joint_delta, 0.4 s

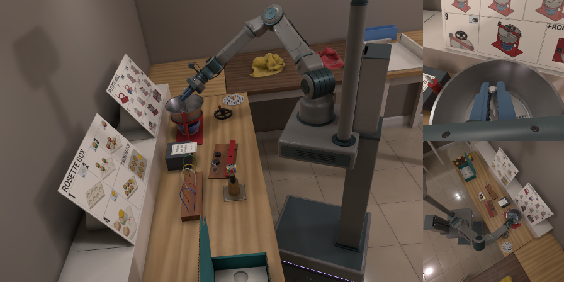R joints 47 56 56 103 44 12 72, 695 65 200, 56 63 -53, 75 -67 0, 9. Torso joints 595. Base. Camera -164 1330 995, 41 -71 -58, -90 -42 -13

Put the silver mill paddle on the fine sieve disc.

R500503499499499500498518 B500500500
